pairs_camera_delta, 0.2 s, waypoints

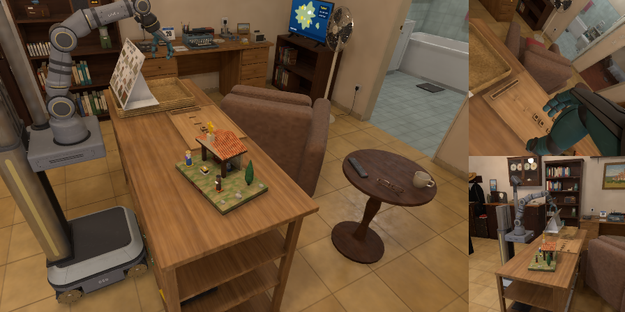R -327 -447 1262, -23 85 47, 84 -7 54, 49, tips 12 8 105, 18 71 106, 4 70 106. Base. Camera 752, 4 -82 -58

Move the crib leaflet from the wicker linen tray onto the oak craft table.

position x=-1 y=-1 z=+2 rotation rx=-0.2 ry=+0.1 rz=-0.1 grip=-1 thumb thumb_x=+0 thumb_y=+0 thumb_z=+0 index index_x=+0 index_y=+0 index_z=+0 middle middle_x=+0 middle_y=+0 middle_z=+0 | base forward=-4 left=+46 turn_left=+0.0
